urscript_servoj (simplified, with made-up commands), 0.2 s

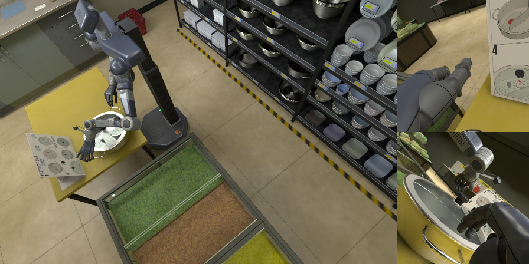R joints -61 -45 -2 124 -71 -19 71, 253 10 894, 44 37 -82, 56 60 58, 54, tips 15 12 125, 24 81 125, 6 81 126, -10 40 66, -21 39 59. L joints 54 62 -100 90 8 -72 105, 587 302 894, 33 1 -94, -65 -72 -24, 0, tips 64 -96 80, 23 -81 105, 5 -85 111, -14 -81 107, -32 -71 93. Torso joints 616. Base. Camera 159 1300 2163, -18 -45 -88, -80 59 -13
right: servoj([-1.0615, -0.7931, -0.0357, 2.1578, -1.2450, -0.3373, 1.2459])
right: rq_move(112)
right: set_thumb([0.015, 0.012, 0.125])
right: set_index([0.024, 0.081, 0.125])
right: set_middle([0.006, 0.081, 0.126])
right: set_ring([-0.010, 0.040, 0.066])
right: set_little([-0.021, 0.039, 0.059])
left: servoj([0.9455, 1.0759, -1.7534, 1.5745, 0.1377, -1.2642, 1.8359])
left: rq_move(255)
left: set_thumb([0.064, -0.096, 0.080])
left: set_index([0.023, -0.081, 0.105])
left: set_middle([0.005, -0.085, 0.111])
left: set_ring([-0.014, -0.081, 0.107])
left: set_little([-0.032, -0.071, 0.093])
set_torso([0.616])
set_base([0.000, 0.000, 0.0000])

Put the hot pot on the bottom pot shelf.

right: servoj([-1.0599, -0.7897, -0.0366, 2.1535, -1.2470, -0.3363, 1.2473])
right: rq_move(120)
right: set_thumb([0.015, 0.016, 0.125])
right: set_index([0.024, 0.077, 0.125])
right: set_middle([0.006, 0.077, 0.125])
right: set_ring([-0.010, 0.040, 0.065])
right: set_little([-0.021, 0.040, 0.059])
left: servoj([0.9463, 1.0707, -1.7564, 1.5680, 0.1321, -1.2575, 1.8378])
left: set_middle([0.004, -0.084, 0.111])
left: set_ring([-0.013, -0.078, 0.106])
left: set_little([-0.031, -0.068, 0.091])
set_base([0.000, 0.000, -0.0001])
